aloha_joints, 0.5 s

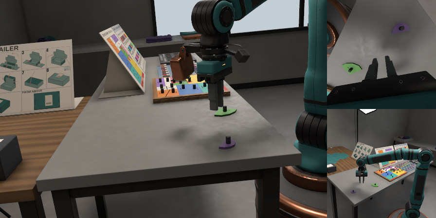R joints -49 -3 112 -1 72 73, 422 414 77, 0 -1 -100, 40 92 -1, 22. Camera 377 1248 331, 21 -93 -30, -98 -19 -9
[-0.858, -0.049, 1.948, -0.011, 1.249, 1.274, 0.20]

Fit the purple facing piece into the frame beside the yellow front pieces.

[-0.994, 0.056, 1.876, -0.001, 1.212, 1.514, 0.20]
